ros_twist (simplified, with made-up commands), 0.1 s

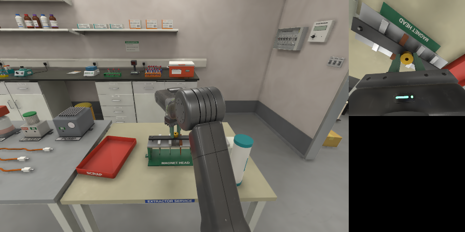R 443 496 156, -1 0 -100, -98 20 1, 34. Camera -98 61 625, 69 56 -46, 63 -77 0

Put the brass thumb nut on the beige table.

twist: {linear: {x: -0.005, y: -0.001, z: 0.001}, angular: {x: 0.05, y: -0.06, z: -0.01}}
gripper: {position: 0.000}
